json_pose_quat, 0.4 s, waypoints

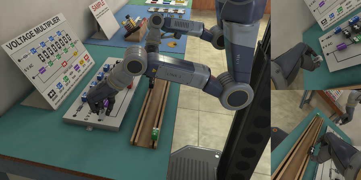R 325 -29 65, 0 0 -100, 0 100 0, 29, tips 15 17 124, 15 77 125, 6 44 74, -10 40 66, -21 39 59. L 442 273 93, 0 -1 -100, -99 -13 1, 7, tips 15 -30 124, 16 -59 125, 7 -44 64, -10 -41 57, -21 -41 52. Base. Camera 199 811 583, 19 -80 -57, -97 -23 0
{"right": {"position": [0.325, -0.029, 0.065], "rotation": [0.001, 0.001, -1.000, 0.001], "gripper": 0.029, "thumb": [0.015, 0.017, 0.124], "index": [0.015, 0.077, 0.125], "middle": [0.006, 0.044, 0.074], "ring": [-0.010, 0.040, 0.066], "little": [-0.021, 0.039, 0.059]}, "left": {"position": [0.442, 0.273, 0.093], "rotation": [0.004, 0.752, -0.659, 0.000], "gripper": 0.007, "thumb": [0.015, -0.030, 0.124], "index": [0.016, -0.059, 0.125], "middle": [0.007, -0.044, 0.064], "ring": [-0.010, -0.041, 0.057], "little": [-0.021, -0.041, 0.052]}, "base": [0.000, 0.000, 0.000]}

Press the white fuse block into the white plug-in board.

{"right": {"thumb": [0.015, 0.016, 0.124], "middle": [0.006, 0.043, 0.074]}, "left": {"position": [0.531, 0.220, 0.090], "rotation": [0.000, 0.723, -0.691, 0.001], "gripper": 0.000, "thumb": [0.016, -0.043, 0.120], "index": [0.018, -0.046, 0.120], "middle": [0.007, -0.045, 0.063], "ring": [-0.010, -0.043, 0.056], "little": [-0.021, -0.042, 0.051]}}
